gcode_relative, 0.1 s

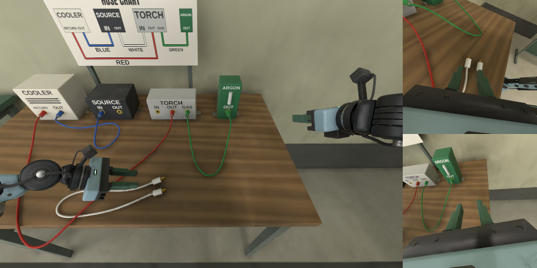R 515 -291 1079, 76 16 -63, 20 -98 0, 32. L 411 211 917, 26 -78 -57, -95 -32 0, 32. Base. Head 0 46. Camera 158 0 1381, 69 0 -72, 0 -100 0

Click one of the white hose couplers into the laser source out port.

T2 G91 G1 X2.8 Y-6.9 Z-4.0
